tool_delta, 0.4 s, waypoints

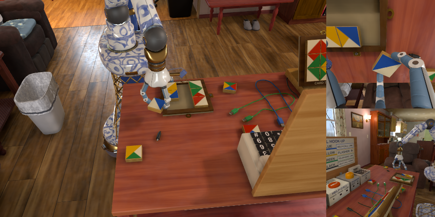R -38 571 642, 0 100 0, -44 0 -90, 108, tips 0 -112 126, 33 17 148, -33 17 148. Base. Camera 1426, -3 69 72, 100 4 0

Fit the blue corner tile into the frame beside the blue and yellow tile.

R525436514500500444485t500501500i492499498m508498499 B500500500
